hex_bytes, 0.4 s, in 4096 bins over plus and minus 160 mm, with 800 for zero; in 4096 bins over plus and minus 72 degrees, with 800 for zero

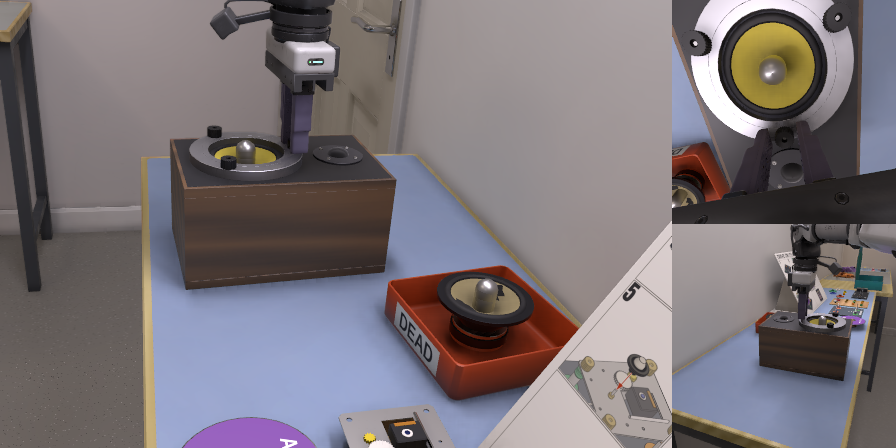R -27 280 796, 1 100 1, -37 0 93, 25. Base. Camera 433, 4 44 90, 100 -8 0

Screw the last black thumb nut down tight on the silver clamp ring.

7FC8007FB7FB80124DC4E800800800
